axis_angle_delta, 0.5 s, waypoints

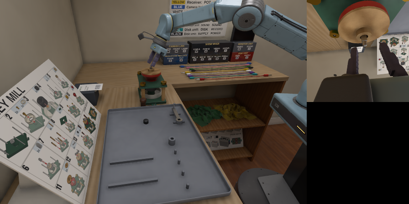R 803 -132 190, 43 22 -87, -45 89 0, 41. Camera 710 713 451, 8 -86 -50, -100 -9 0

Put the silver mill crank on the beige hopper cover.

position: -1.7 2.7 2.3; rotation: 0.02 -0.01 1.00 25.0; gripper: 3.0
